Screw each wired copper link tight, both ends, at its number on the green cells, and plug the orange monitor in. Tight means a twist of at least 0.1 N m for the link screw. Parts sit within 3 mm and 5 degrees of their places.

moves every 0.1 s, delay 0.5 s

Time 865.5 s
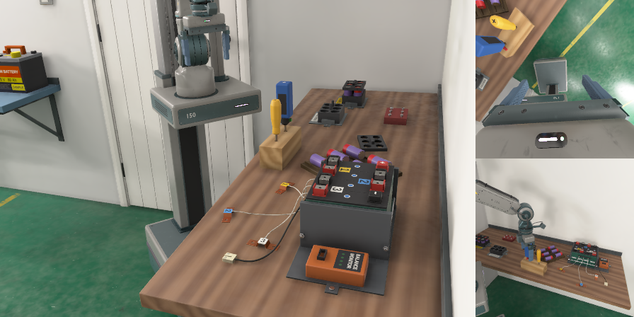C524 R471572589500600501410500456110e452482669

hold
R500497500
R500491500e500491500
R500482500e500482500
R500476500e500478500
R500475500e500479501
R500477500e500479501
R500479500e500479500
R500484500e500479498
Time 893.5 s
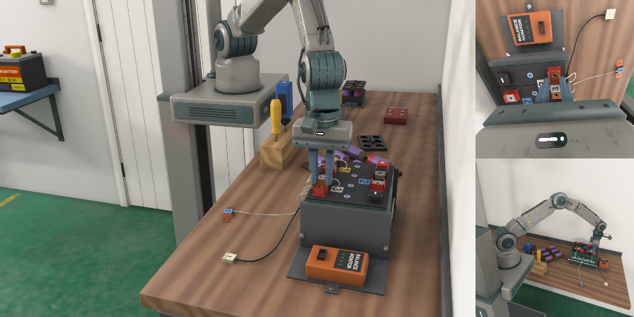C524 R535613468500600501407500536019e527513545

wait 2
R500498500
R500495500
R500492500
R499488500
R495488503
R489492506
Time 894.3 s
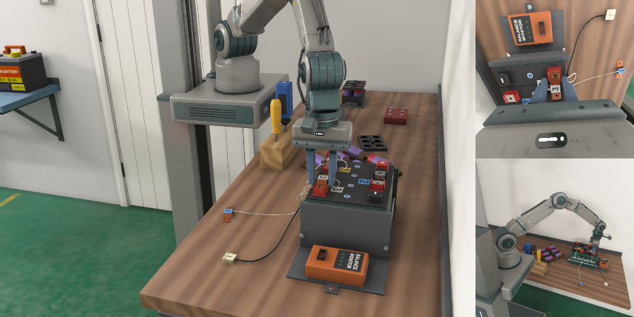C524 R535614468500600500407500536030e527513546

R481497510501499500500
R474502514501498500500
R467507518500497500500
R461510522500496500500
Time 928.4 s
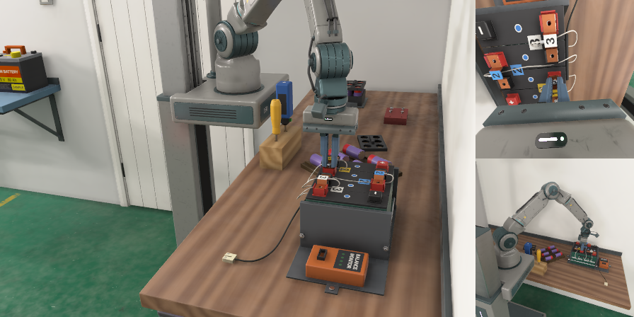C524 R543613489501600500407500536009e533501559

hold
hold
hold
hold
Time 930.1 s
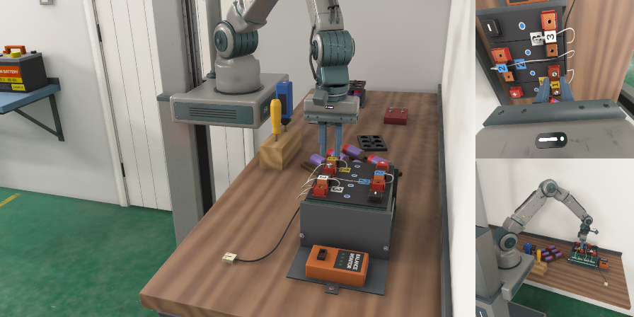C524 R544607492500600500407500536020e533497563

R525503549
R525503549501500499500
R525504549
R525504549
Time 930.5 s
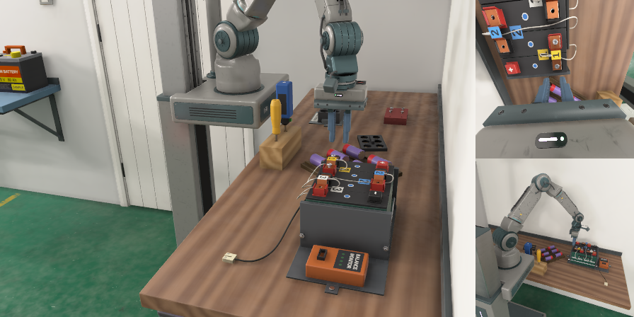C524 R554606511500600500407500536020e537489577

R525504550
R525503549
R525503549
R525504549
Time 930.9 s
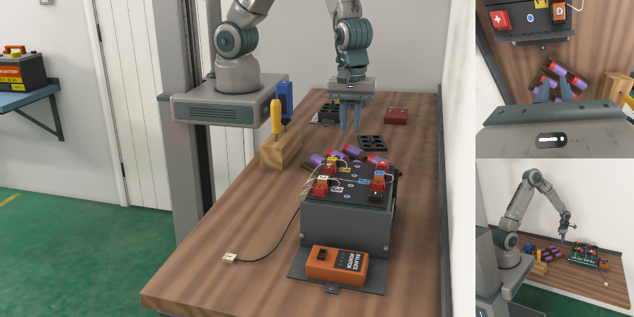C524 R563607530500600500407500536020e539485586

R525504549
R525503549
R525503549
R525504549
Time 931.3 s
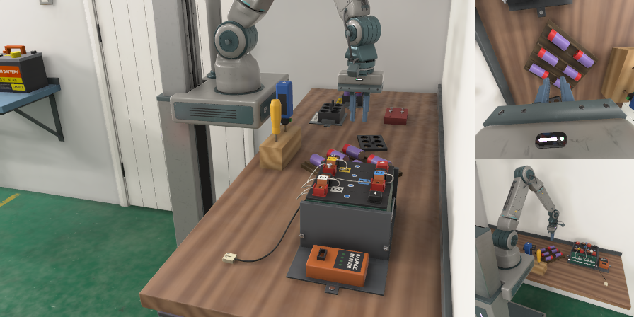C524 R575609554500600500407500536020e542482601

R525504549
R525503549
R525503549
R525504549
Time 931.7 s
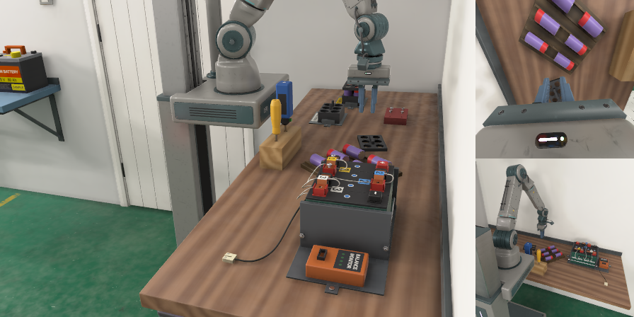C524 R584610572500600500407500536020e545482610

R525504549
R525503549
R524503549
R525504549
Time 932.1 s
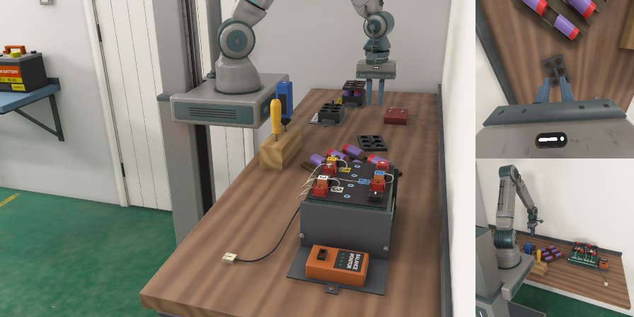C524 R595612594500600500407500536020e548484621

R525505549
R525507549
R524510548
R524515547
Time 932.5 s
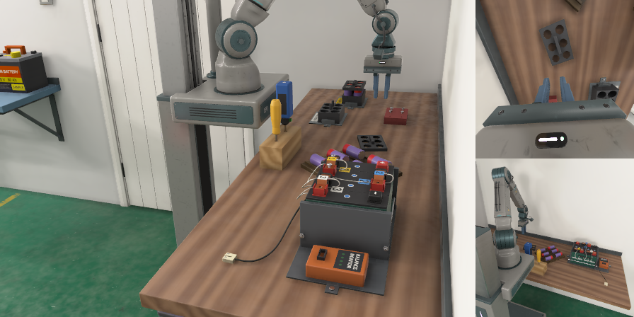C524 R606614615500600500407500536020e552488633

R521520542
R517525534
R511528522
R506529511
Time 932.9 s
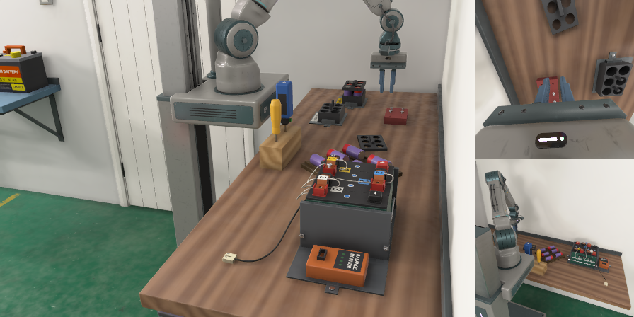C524 R616616637499600500407499536020e555494645

R502524504
R500516500
R500508499
hold
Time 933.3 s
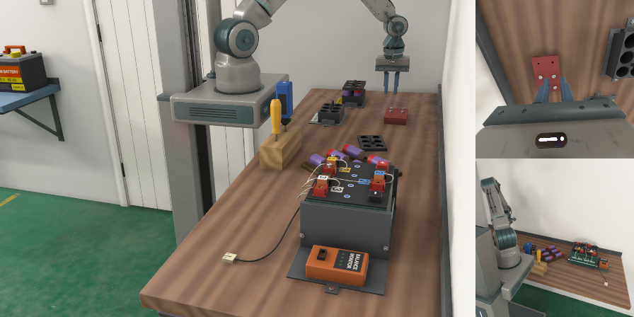C524 R626626656499600500407499536020e563508657

hold
hold
hold
hold
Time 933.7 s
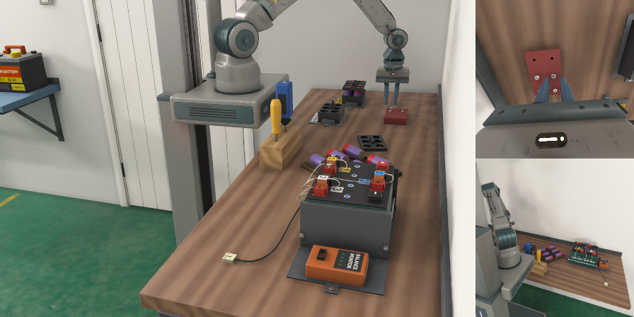C524 R627635658499600500407499536020e566513657

R500505500
R501509500
R501511499
R501510499
R500508500
R500506500
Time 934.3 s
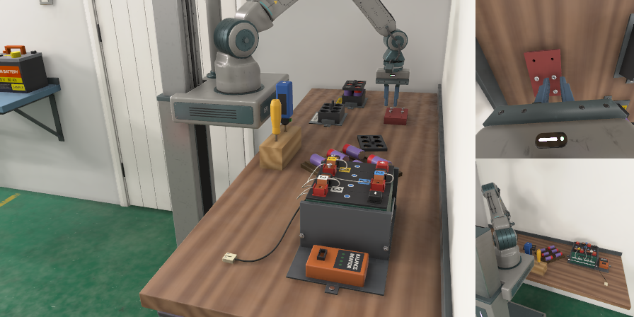C524 R627635658500600500407500536020e566513657

hold
hold
hold
R500500500500499499480
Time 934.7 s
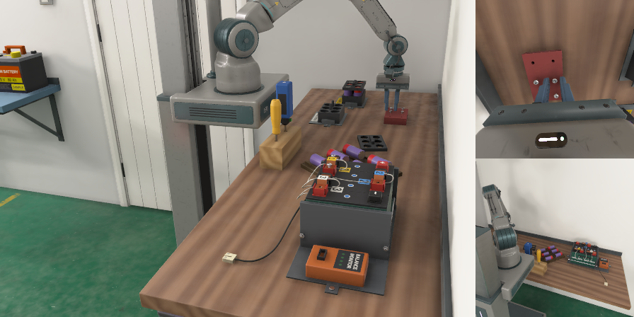C524 R627640657500600500407500536020e567516657

hold
R500499500500500500500
hold
R500500500
hold
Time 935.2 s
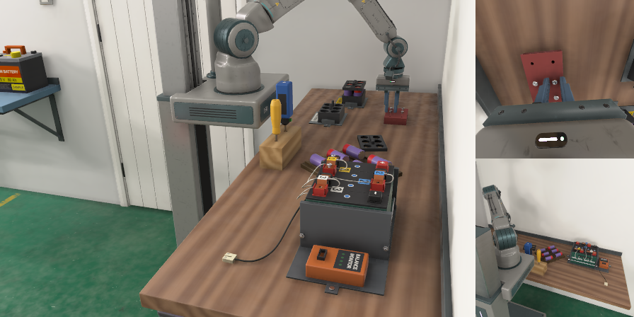C524 R627641657500600500407500536020e568517657

hold
hold
R499495500
R499491500
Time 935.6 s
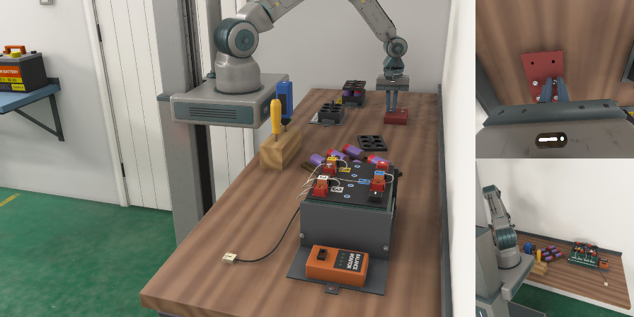C524 R627641657500600500406500535009e568517657

R500486500
R500481499
R498472496
R495466491
R490464481
R485466470
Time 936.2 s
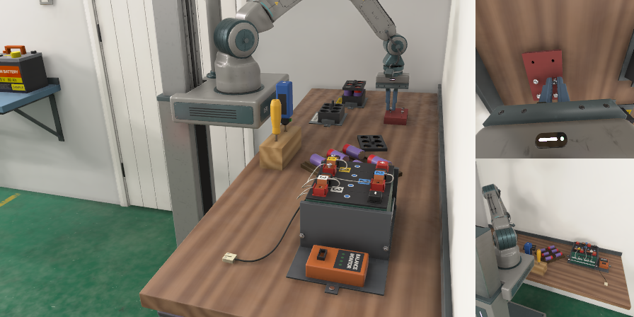C524 R627639658500600500406500535009e567515657

R481471460
R478477455
R476484453
R475488451
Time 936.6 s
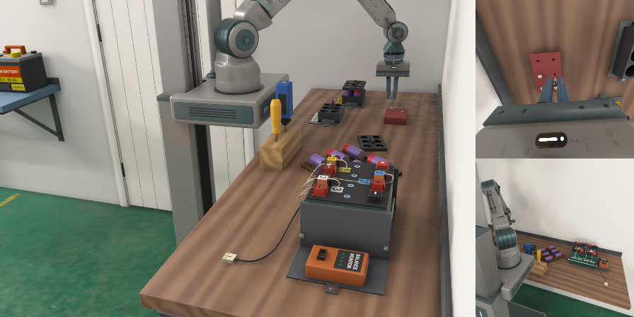C524 R625624653500600500406500535009e561504654

R475491450
R476493450
R476495450
R475496450499500501500
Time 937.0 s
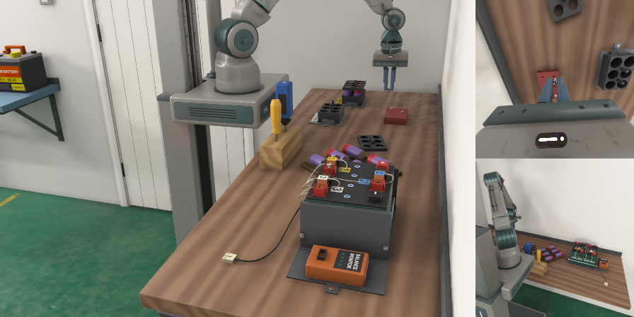C524 R617614638501600500406500535009e556495647

R475496450
R475496450
R475497450
R475497450
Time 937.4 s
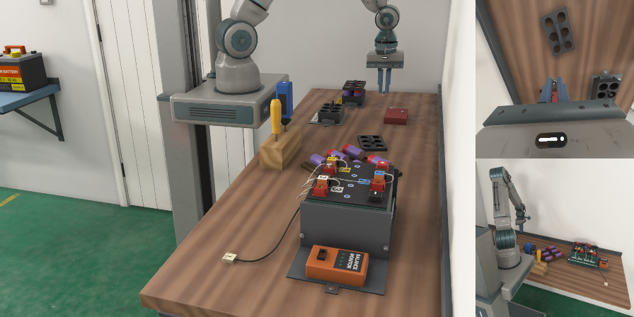C524 R607611616501600500406500535009e551487635

R475497450
R475497451
R475497450
R475496450
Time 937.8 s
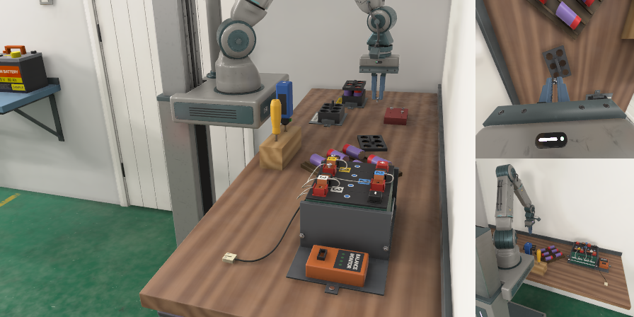C524 R596609594500600500406500535009e547483624

R476496450
R476497450
R475497450
R475497450
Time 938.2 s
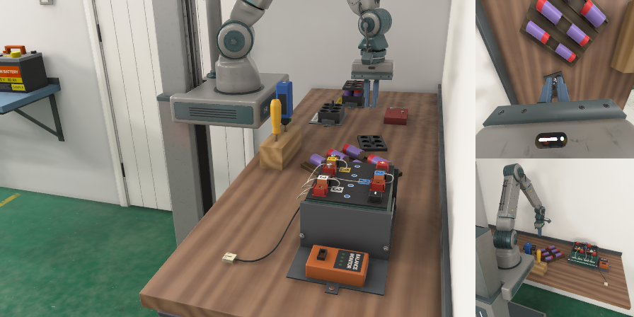C524 R586608573500600500406500535009e544481612

R475497450
R475497450
R475496450
R475496450
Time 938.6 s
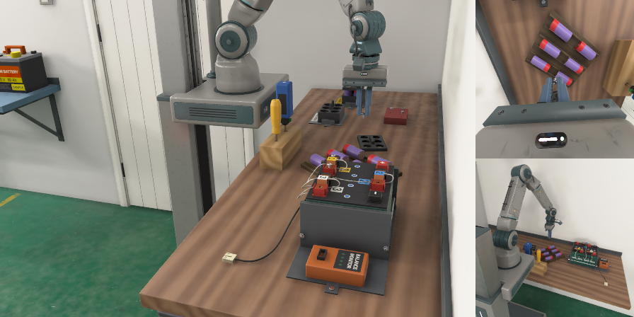C524 R575606551500600500406500535009e541482600

R475497450
R475497450e498514473
R475497451e497515472
R476497451e494517470
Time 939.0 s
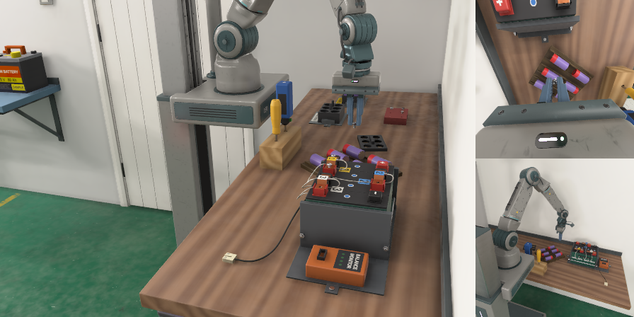C524 R564605529500600500406500535009e539484588

R476498451e492518469
R477499452e491520470
R479502458e491520472
R482506466e492520476
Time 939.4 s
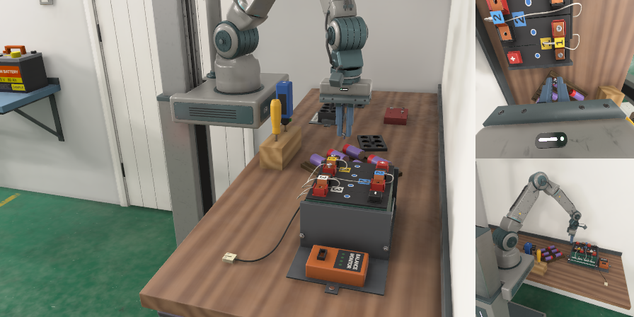C524 R554604507500600500406500535009e537489576

R489510477e495516482
R494513486
R498510494
R499506498
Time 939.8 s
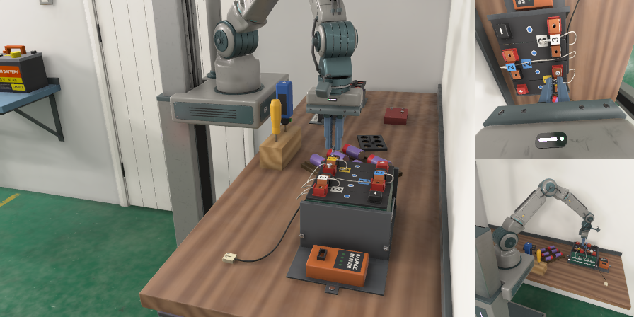C524 R544603486500600500406500535009e534497563

R500504500
R500503501
R500501501500500501500
R500500500
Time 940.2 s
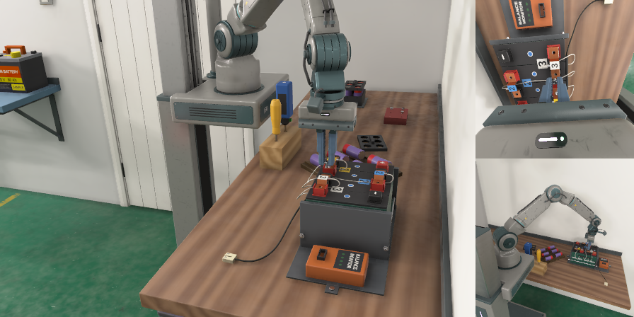C524 R539608477501600500406500535009e531505554

hold
hold
hold
hold
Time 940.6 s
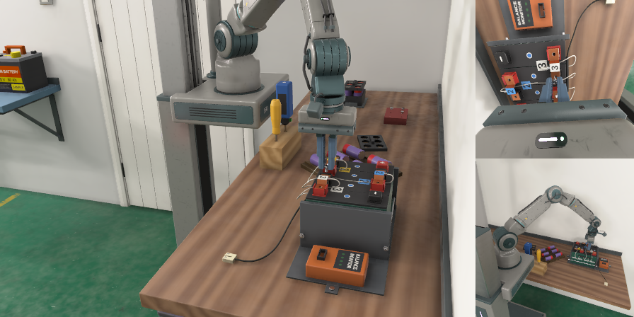C524 R539609477501600500406501535009e531506553

R499501501
R499503501
R499505500
R499505500
R499504500
R499504500
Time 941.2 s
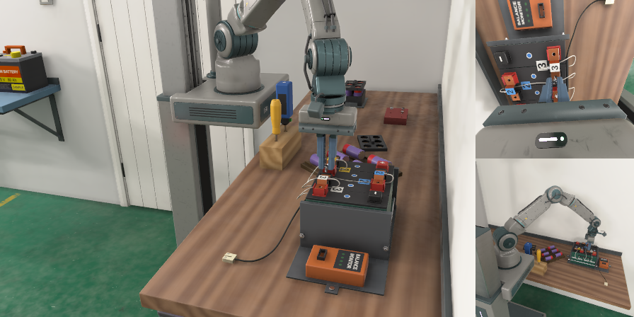C524 R539609477500600500406500535009e532506553

R500505500
R500505500
R500504500
R500503500
